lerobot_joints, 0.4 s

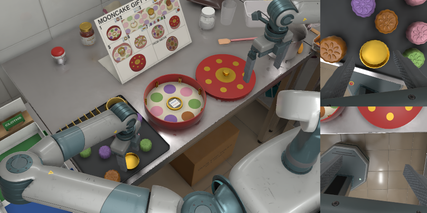R joints 109 59 -88 130 -71 98 -108, 440 -282 248, 0 0 -100, 0 -100 0, 128. L joints 98 52 -112 129 -96 75 -67, 465 250 49, 0 0 -100, 59 -81 0, 81. Torso joints 707. Camera -117 444 1159, 53 -29 -80, -49 -87 0
{"right_j1.pos": 108.6, "right_j2.pos": 58.8, "right_j3.pos": -87.8, "right_j4.pos": 129.8, "right_j5.pos": -70.9, "right_j6.pos": 97.5, "right_j7.pos": -107.5, "right_grip.pos": 100, "left_j1.pos": 97.9, "left_j2.pos": 52.1, "left_j3.pos": -111.7, "left_j4.pos": 129.0, "left_j5.pos": -96.0, "left_j6.pos": 74.8, "left_j7.pos": -67.1, "left_grip.pos": 63, "t1.pos": 707.3}

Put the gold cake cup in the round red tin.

{"right_j1.pos": 108.7, "right_j2.pos": 58.8, "right_j3.pos": -87.8, "right_j4.pos": 129.8, "right_j5.pos": -70.9, "right_j6.pos": 97.5, "right_j7.pos": -107.5, "right_grip.pos": 100, "left_j1.pos": 97.5, "left_j2.pos": 51.8, "left_j3.pos": -112.0, "left_j4.pos": 128.7, "left_j5.pos": -96.5, "left_j6.pos": 74.4, "left_j7.pos": -66.9, "left_grip.pos": 63, "t1.pos": 706.9}
